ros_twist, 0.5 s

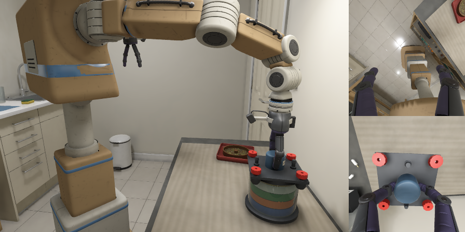R 355 -621 176, 1 0 -100, 83 56 1, 43, tips 0 -30 145, 0 30 146. L 327 117 444, 0 0 -100, 0 -100 0, 126, tips 0 75 146, 0 -74 147. Base. Camera -247 -875 467, 63 73 -25, 76 -65 -2

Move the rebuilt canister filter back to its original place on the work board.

right_twist: {linear: {x: 0.000, y: -0.001, z: -0.008}, angular: {x: 0.00, y: 0.00, z: 0.00}}
right_gripper: {position: 0.029}
right_thumb: {thumb_x: 0.000, thumb_y: 0.000, thumb_z: 0.000}
right_index: {index_x: 0.000, index_y: 0.000, index_z: 0.000}
left_twist: {linear: {x: 0.000, y: 0.000, z: 0.000}, angular: {x: 0.00, y: 0.00, z: 0.00}}
left_gripper: {position: 0.126}
left_thumb: {thumb_x: 0.000, thumb_y: 0.000, thumb_z: 0.000}
left_index: {index_x: 0.000, index_y: 0.000, index_z: 0.000}
cmd_vel: {linear: {x: 0.000, y: 0.000}, angular: {z: 0.000}}
